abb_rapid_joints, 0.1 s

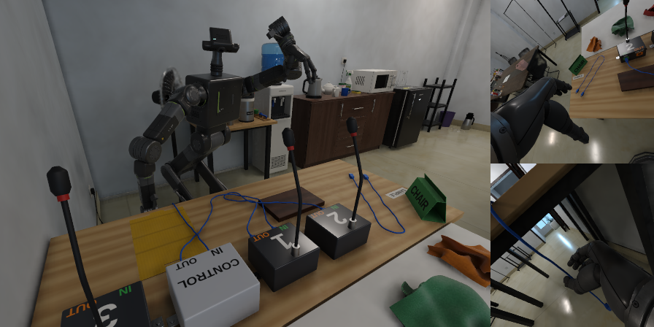R joints 23 61 -116 65 120 86 82, 267 -547 583, 91 33 -26, 34 -94 0, 22, tips 15 28 124, 21 65 125, 4 66 125, -12 65 121, -28 67 110. L joints 116 7 -62 81 67 -111 65, 503 -24 1174, 0 0 -100, -100 0 0, 96, tips 15 12 123, 21 -106 124, 4 -106 125, -13 -107 122, -28 -104 102. Torso joints 215. Base. Camera 950 -1025 1269, -53 74 -40, 81 58 0
T_ROB_R: MoveAbsJ [23.2,61.2,-116.3,65.2,120.0,85.5,81.5], vmax, fine, tool0;
T_ROB_R: g_MoveTo 22.3;
T_ROB_R: Set_thumb [15.3,28.4,124.1];
T_ROB_R: Set_index [20.8,65.5,125.2];
T_ROB_R: Set_middle [4.2,66.0,125.1];
T_ROB_R: Set_ring [-12.3,64.5,121.3];
T_ROB_R: Set_little [-27.6,66.7,109.5];
T_ROB_L: MoveAbsJ [116.2,6.9,-62.4,80.8,67.1,-110.8,65.3], vmax, fine, tool0;
T_ROB_L: g_MoveTo 96.0;
T_ROB_L: Set_thumb [15.1,12.0,123.1];
T_ROB_L: Set_index [21.1,-105.7,124.2];
T_ROB_L: Set_middle [4.0,-106.2,125.3];
T_ROB_L: Set_ring [-12.5,-106.9,121.5];
T_ROB_L: Set_little [-28.1,-104.4,102.2];
Set_torso [215.3];
Set_base [0.0,0.0,0.0];

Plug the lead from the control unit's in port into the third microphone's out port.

T_ROB_R: MoveAbsJ [24.0,60.8,-115.7,65.4,119.9,84.5,80.6], vmax, fine, tool0;
T_ROB_R: g_MoveTo 17.7;
T_ROB_R: Set_thumb [15.8,32.9,123.1];
T_ROB_R: Set_index [20.8,62.4,124.7];
T_ROB_R: Set_middle [4.2,65.3,125.1];
T_ROB_R: Set_ring [-12.3,63.5,121.3];
T_ROB_R: Set_little [-27.5,65.6,109.5];
Set_base [-0.1,0.1,0.0];
